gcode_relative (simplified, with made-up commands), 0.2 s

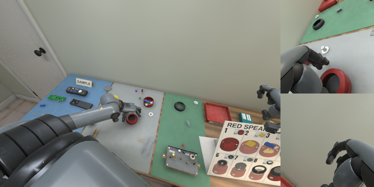R 591 -180 1164, 49 0 -87, 82 34 46, 26, tips 17 17 108, 27 75 109, 6 44 74, -13 40 67. L 399 313 861, 0 -1 -100, -86 51 0, 93, tips 17 8 123, 28 -100 125, 6 -102 125, -13 -40 67. Base. Camera 114 45 1515, 55 38 -74, 57 -82 0

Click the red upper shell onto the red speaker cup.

T1 G91 G1 X0.0 Y0.0 Z0.0 A0.0 B0.0 C0.0 S26.4
T2 G91 G1 X0.5 Y0.7 Z-10.7
